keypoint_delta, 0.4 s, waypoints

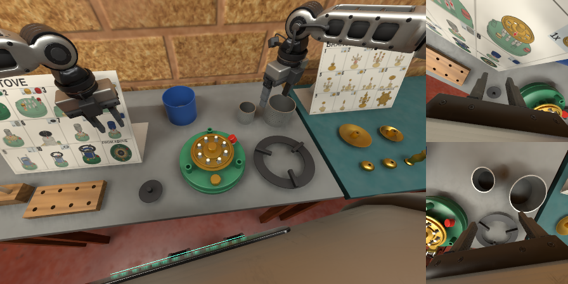R 200 352 418, 0 100 -1, 85 0 53, 90. L -287 349 299, -1 100 1, 90 1 44, 40. Base. Head -14 55. Camera 521, 0 82 57, 100 0 0

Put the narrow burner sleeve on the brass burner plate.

R437574561499501502499500502 L500500500500500500500500500 B500500500
